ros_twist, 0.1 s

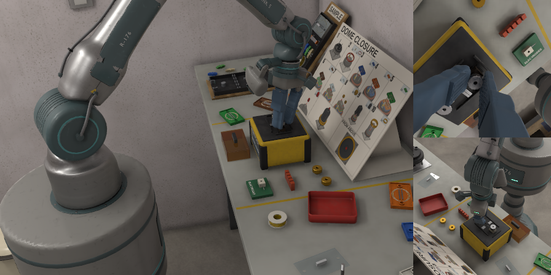R 552 77 119, -20 -6 -98, -93 -31 21, 18. Camera 41 -938 806, 24 81 -53, 93 -35 -10

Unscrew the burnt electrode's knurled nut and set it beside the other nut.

twist: {linear: {x: 0.014, y: -0.015, z: -0.002}, angular: {x: 0.02, y: 0.00, z: 2.19}}
gripper: {position: 0.000}
